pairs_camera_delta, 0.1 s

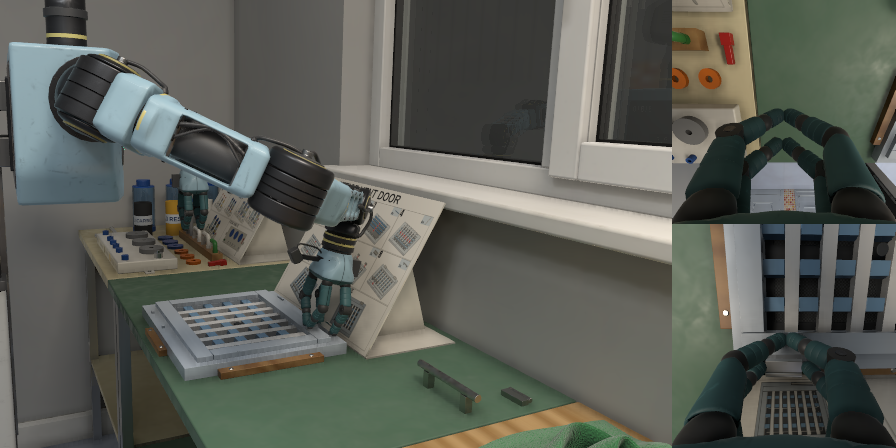R -31 176 1147, -24 97 9, -46 -20 86, 0, tips 18 -4 130, 19 9 130, -19 28 131, -19 -28 131. L -349 0 1549, -3 98 17, 46 17 -87, 0, tips 19 6 130, 19 -7 130, -19 -8 131, -19 5 130. Base. Camera 421, 3 -98 -18

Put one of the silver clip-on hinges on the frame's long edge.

R: position x=+1 y=+1 z=+0 rotation rx=-1.5 ry=+0.1 rz=-0.5 thumb thumb_x=+0 thumb_y=+2 thumb_z=-1 index index_x=+0 index_y=-3 index_z=-1 middle middle_x=+0 middle_y=-5 middle_z=-1 ring ring_x=+0 ring_y=+6 ring_z=-1 | L: position x=+0 y=+0 z=+0 rotation rx=+0.1 ry=+0.0 rz=+0.0 thumb thumb_x=+0 thumb_y=-1 thumb_z=-1 index index_x=+0 index_y=+4 index_z=-1 middle middle_x=+0 middle_y=+3 middle_z=-2 ring ring_x=+0 ring_y=-4 ring_z=-1 | base forward=+0 left=+0 turn_left=+0.0
